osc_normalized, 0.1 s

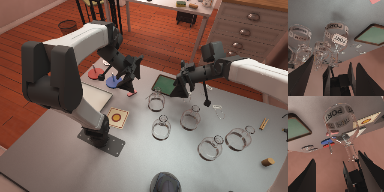R 347 94 114, -17 83 -54, -98 -10 16, 75. L 288 252 135, 14 -71 -69, 99 13 7, 75. Camera -86 40 605, 56 25 -79, 42 -91 0

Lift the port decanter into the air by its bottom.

[-0.051, 0.048, -0.043, 0.014, -0.078, 0.109, -1.00, 0.002, 0.000, 0.000, 0.000, 0.000, 0.000, -1.00]
